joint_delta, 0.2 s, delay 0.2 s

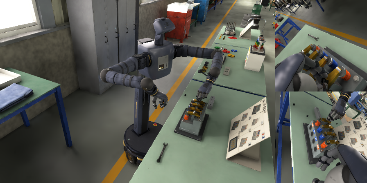R joints 96 81 -87 99 124 -78 -58, 451 -364 1089, 0 0 -100, 24 97 0, 24, tips 15 27 124, 23 66 126, 7 66 126, -10 40 66, -21 39 59. L joints 93 32 -95 95 108 -52 -27, 512 11 1027, 0 0 -100, -9 100 0, 5, tips 14 -37 124, 23 -59 126, 7 -55 124, -10 -41 57, -22 -41 51. Torso joints 729. Base. Camera 1140 -1125 1823, -65 55 -53, 63 77 3

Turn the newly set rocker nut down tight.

R501501501499501498500499t500500500i500500500m500500500r500500500l500501500 L446387582290645217024495t501486495i499510496m500501499r499499499l500500500 T498 B500500500
